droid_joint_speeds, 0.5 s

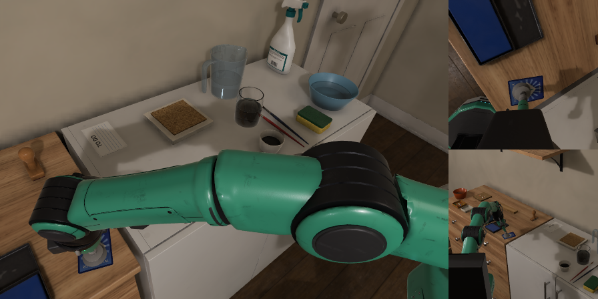R joints 4 62 8 46 -15 54 -21, 704 -103 843, 17 -23 -96, 40 -87 28, 40. Torso joints 676. Camera 474 158 1431, 0 -72 -70, -99 -9 9

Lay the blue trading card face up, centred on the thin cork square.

[0.00, -0.02, 0.02, 0.03, -0.02, -0.03, 0.02, 1.00, 0.000]
